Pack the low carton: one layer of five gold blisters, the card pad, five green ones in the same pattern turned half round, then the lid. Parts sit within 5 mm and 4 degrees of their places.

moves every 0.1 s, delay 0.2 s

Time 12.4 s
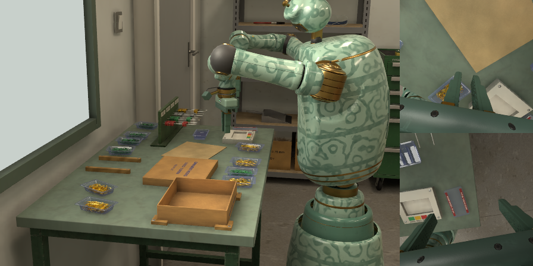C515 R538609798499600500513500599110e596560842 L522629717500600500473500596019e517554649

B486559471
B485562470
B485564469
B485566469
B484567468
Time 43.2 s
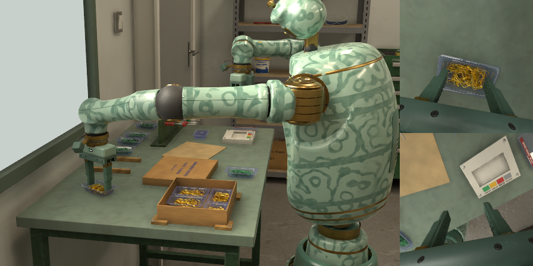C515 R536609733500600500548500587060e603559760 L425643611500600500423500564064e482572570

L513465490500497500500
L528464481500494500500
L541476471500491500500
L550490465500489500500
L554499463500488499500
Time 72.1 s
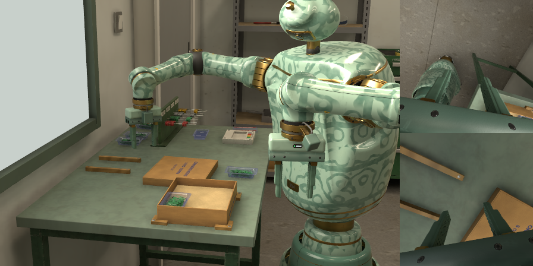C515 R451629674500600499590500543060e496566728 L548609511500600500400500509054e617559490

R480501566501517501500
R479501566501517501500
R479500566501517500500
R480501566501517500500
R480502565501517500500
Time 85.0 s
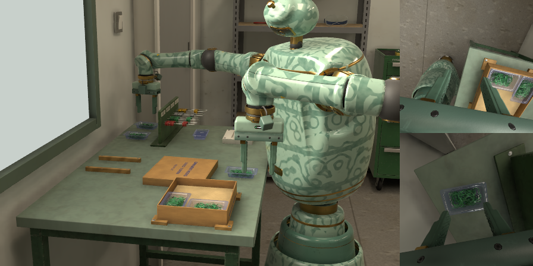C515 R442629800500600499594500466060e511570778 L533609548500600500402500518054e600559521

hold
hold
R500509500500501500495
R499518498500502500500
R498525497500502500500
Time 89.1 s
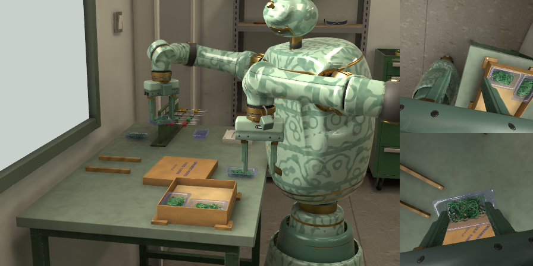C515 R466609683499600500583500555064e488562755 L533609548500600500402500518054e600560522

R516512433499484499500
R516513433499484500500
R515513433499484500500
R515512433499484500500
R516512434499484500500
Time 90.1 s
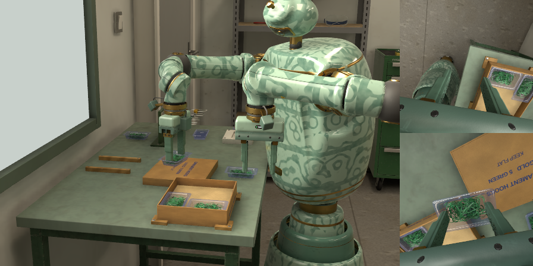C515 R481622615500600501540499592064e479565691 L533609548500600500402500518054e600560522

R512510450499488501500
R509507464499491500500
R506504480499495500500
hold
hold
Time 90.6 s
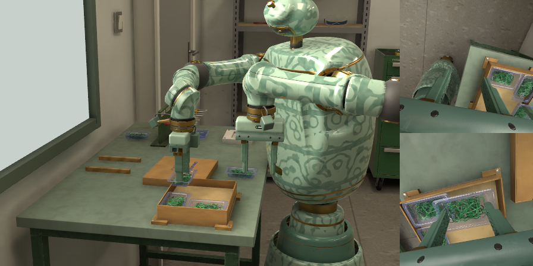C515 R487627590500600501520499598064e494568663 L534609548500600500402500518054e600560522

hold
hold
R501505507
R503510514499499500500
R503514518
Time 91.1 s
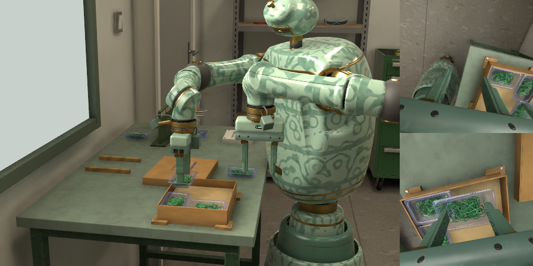C515 R487627589500600500519500598064e496569661 L533609548500600500402500518054e601560522

R503515516
R503515510
R502512504
R499507501
R497502501
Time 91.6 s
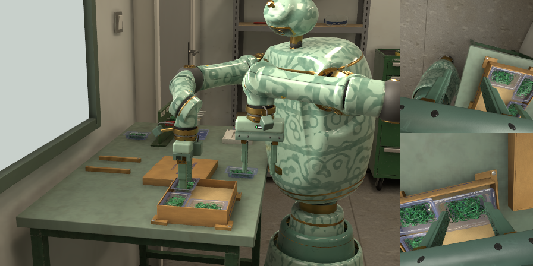C515 R488634596500600499518501598064e490573668 L533609548500600500402500518054e601560522

hold
hold
hold
R500500500500500500496
hold
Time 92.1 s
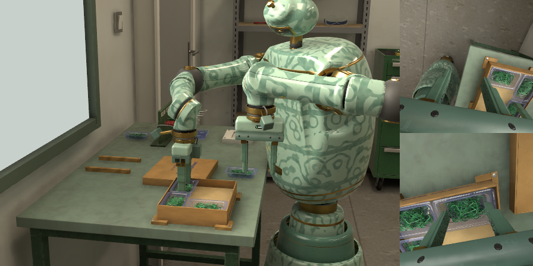C515 R487636596500600499518501598064e490574669 L533609548500600500402500518054e601560522

hold
hold
R500492502
R500479505
R499472519 L500501506
R496476540 L498503518
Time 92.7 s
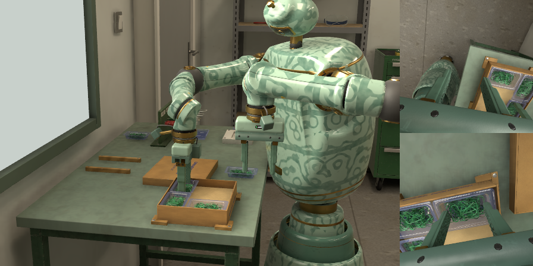C515 R487635596500600499518501598060e489573669 L533609548500600500402500518054e600560522

R493483558e473491555 L496506533
R493487566e476494561 L493509547500499500500
R494489567501500499500e481494565 L493511555
R494489567e488493565 L493511558500499500500
R493489567e494493565 L492511559500498500500
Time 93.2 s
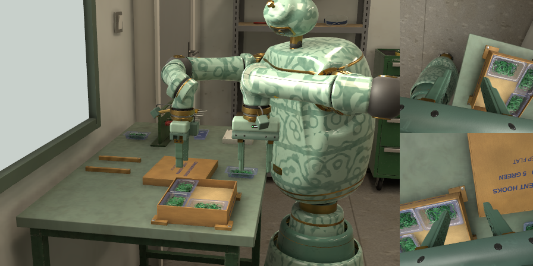C515 R485624618499600499518502598060e479567690 L532612561500600500402500517054e593557522

R493489568e500492566 L492511561
R494490568e506493566 L492512561
R493490567e512493567 L492512560501499501500
R493489567e518494566 L492512560501498501500
R493489567 L492512560
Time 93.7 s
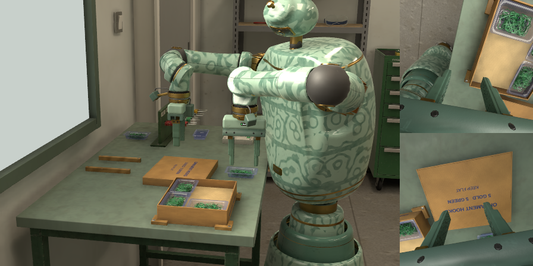C515 R481619652500600499518501598060e477563725 L527618591500600499401501515054e563552530

R493489567 L492511560501499500500
R493489567 L492511561501499500500
R494489567 L492511560501498500500
R494489566 L492511558
R494491557 L494510549500499501500
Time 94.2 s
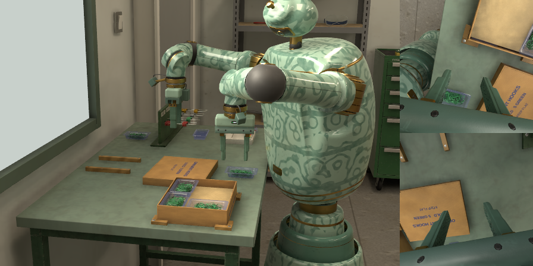C515 R477613687499600499518501598060e490561758 L523624622501600500401501513054e533556552

R495493544 L495507537
R497496527 L496504523
R499498512 L498502510
hold
hold
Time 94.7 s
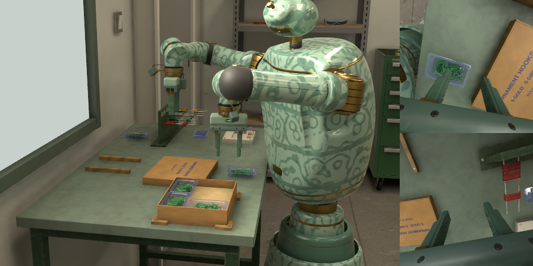C515 R475609712500600499518501598060e508564776 L520629644500600499401500511054e521560574

hold
B496502496
B486509486
B474517475
B467521468
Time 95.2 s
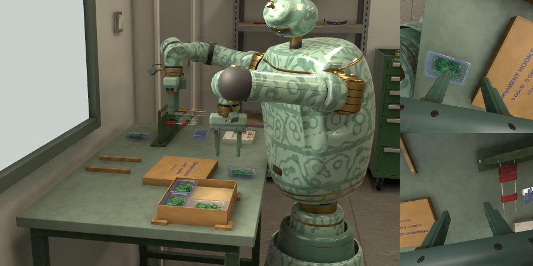C515 R475609713500600499518501598060e509564777 L520629645500600500401500511054e521560574

B470519472
B483511484
R497502500
hold
hold
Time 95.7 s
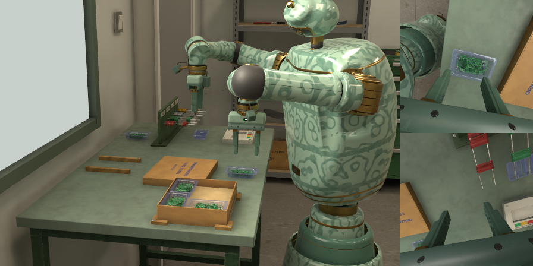C515 R496608720499600499527501596060e534564780 L535629648499600500402499520054e528560578

hold
hold
hold
hold
hold
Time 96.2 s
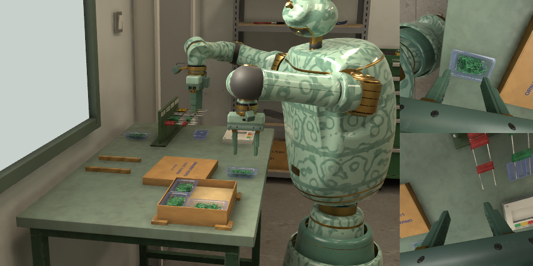C515 R495609720500600499527501596060e534564780 L534629648500600500402500520054e528560577

L499509500
L497519501
L495526501
L495527501
L497522501
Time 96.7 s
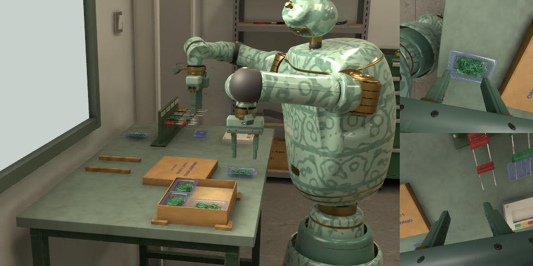C515 R494609720500600499527501596060e534564780 L533633648500600500402500520054e528562578

L500515500
L501508500
hold
hold
R500500500500500500494 L500499500500500500513
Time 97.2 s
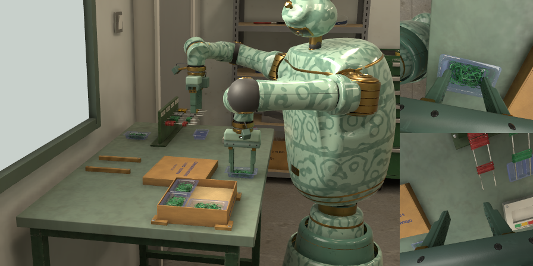C515 R494609720500600499527501596060e534564780 L532643648500600500402500520054e527568579

hold
hold
R501499500
R500499501500501500500 L501498500
R493498506500506500500 L501488500
R483497512500513500500 L500476498
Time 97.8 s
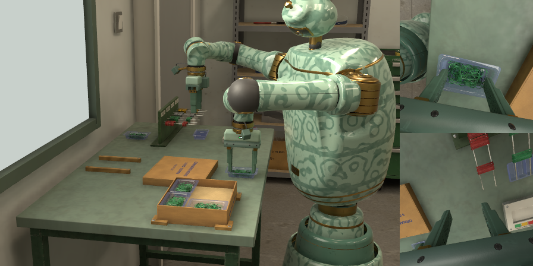C515 R494609720500600499527501596054e534564780 L531643648500600500402500520064e527568579

R472495519500520500500 L494466488
R464494524500526500500 L488464475
R460494527501530500500 L481476460
R459494528501531501500 L477490451
R459495528501531501500 L474498447
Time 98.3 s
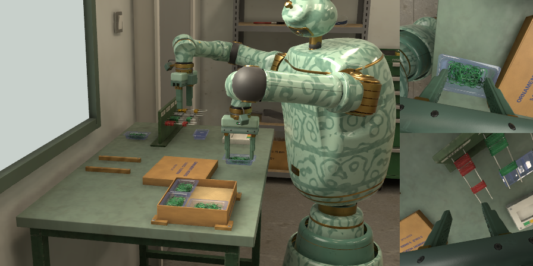C515 R482607729501600499556501583054e533564780 L528629641500600500402500520064e529560573

R459496529500531501500 L474499446500499500500
R458498529501531501500 L474500446
R458500529501530501500 L474500446
R459508528501530501500 L474500446
R460518528501530501500 L474499446
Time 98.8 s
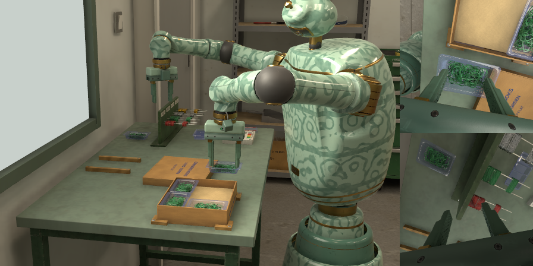C515 R460605743500600499592500540054e526562775 L515628614500600501402500519064e541557550

R464532525501527501500 L475499448
R469543521500523501500 L476499451
R474549517500519501500 L481500462
R478548514501515501500 L487499473
R486541509501510501500 L494499486
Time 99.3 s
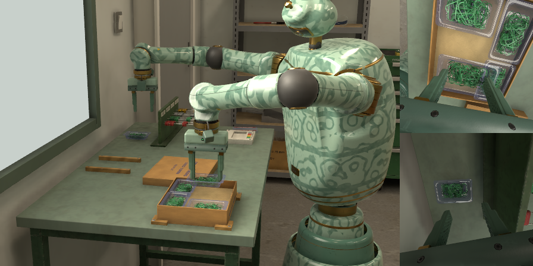C515 R442620756501600499600499493054e514566764 L502628586500600500402500519064e552556539

R494530504
R498515502
R499505500500500501500
R500500500
hold
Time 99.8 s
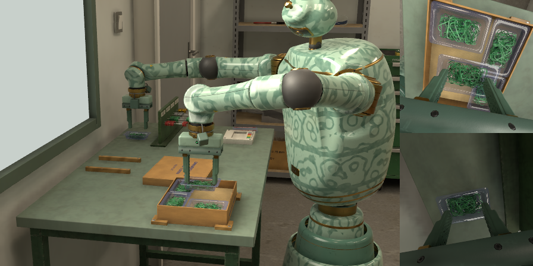C515 R436636759500600499598500481054e508575756 L499628581500600500402500519064e554556537

R500500500 L502500500
R499506499501502500500 L507504499
R498512497501503500500 L514509497
R498514498 L517513496
R499512499500501500500 L517514496
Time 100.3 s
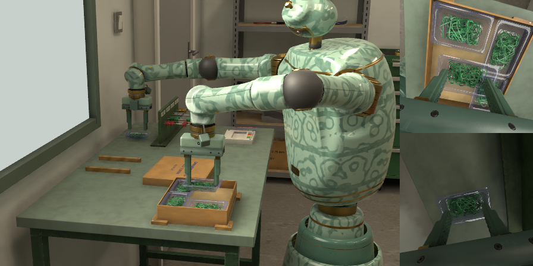C515 R436638759500600500598500479054e508575756 L501629581500600500402500519064e554557537

R500507500 L511514498
L505512499
L501507500
hold
hold
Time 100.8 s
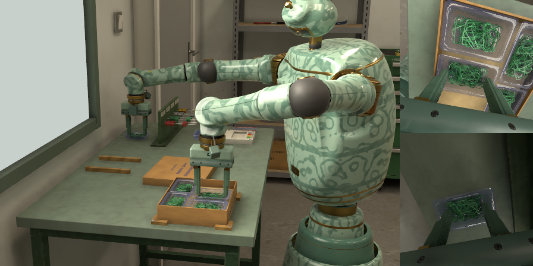C515 R435642759500600500598500478054e507578754 L506636580500600500402500519064e558560533

hold
R501499500500500500513 L501499500500500500496
hold
hold
hold
R500492500 L501493499
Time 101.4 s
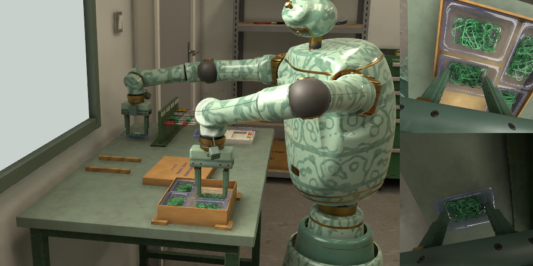C515 R435642759500600500598500478064e507578754 L506636580500600500402500519060e558561533

R500479500 L502479498
R502463497 L512469490500501500500
R505449491 L527466476500502500500
R509442481 L540469465500503500500
R513442472 L545471460500503500500
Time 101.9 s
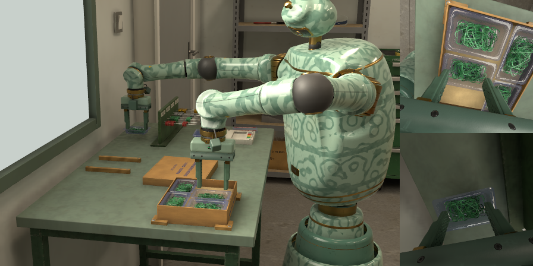C515 R435634758500600500598500478064e508574755 L508629578500600500402500520060e561557532

R515449464500500500500 L546473460500503499500
R517456458 L545474460500503499500
R520468451 L539478465500503499500
R524483445 L530483473
R525498441 L519489484499501499500
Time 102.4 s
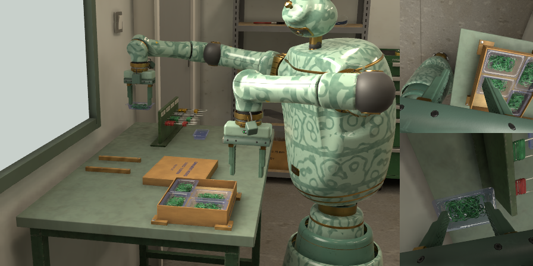C515 R443605741499600500598501478064e512560761 L532613557499600501403499525060e597557519

R525506439499499499500 L509495493
R525509439
R525511439
R525512439
R526512439
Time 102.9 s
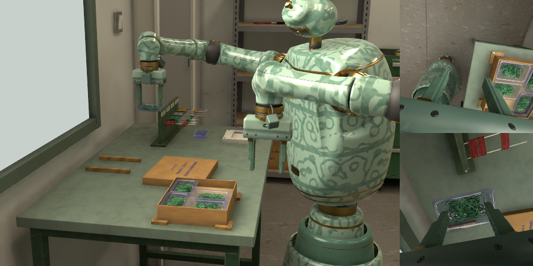C515 R455605710500600501598500479064e509562756 L538609551500600500404500527060e603559519

R526511439499499500500
R526511439
R525512440
R525512440
R525511440
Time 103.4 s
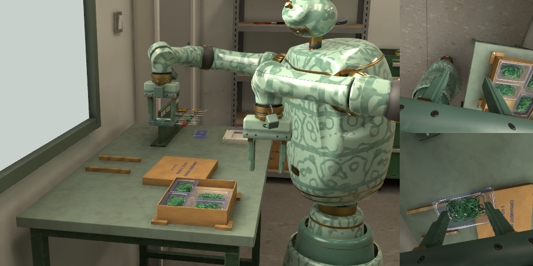C515 R467610682499600501598501480064e502565745 L538609551500600500404500527060e603559519

R525511440499499500500
R525511440
R525511441
R525511441e499512447
R525511441e503512445
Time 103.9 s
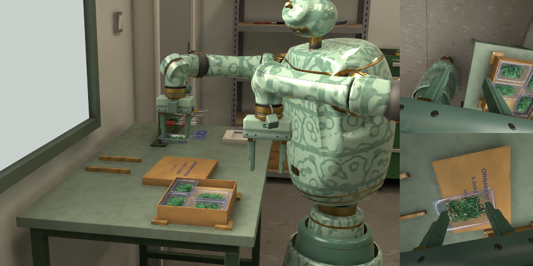C515 R480617651500600501598500480064e496569721 L538609551500600500404500527060e603559519

R525511440e508510444
R524510440499499500500e513508443
R525511441
R524511443
R520509450
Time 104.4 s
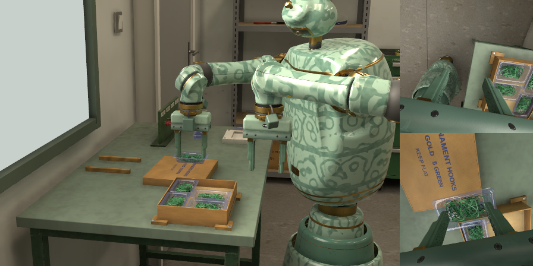C515 R493622620500600501598500481064e498573691 L538609551500600500404500527060e603559519

R515507462
R510504477
R504502490
R500500498
hold
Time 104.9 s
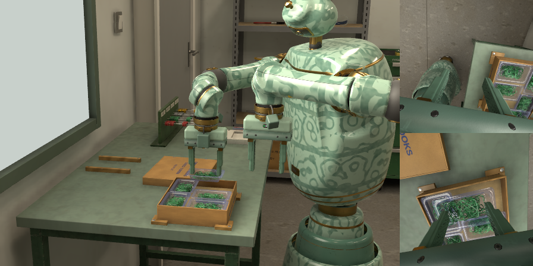C515 R502627597500600501598500481064e509575669 L539609551500600500404500527060e603559519

hold
hold
R507504500
R514508500
R517512499
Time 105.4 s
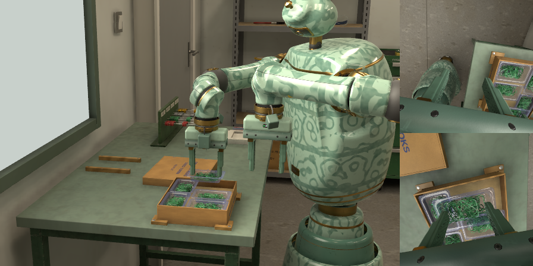C515 R503627597500600500598500481064e509575669 L538609551500600500404500527060e603559519

R515514499
R509515500
R503512501
R501506501
R501502500
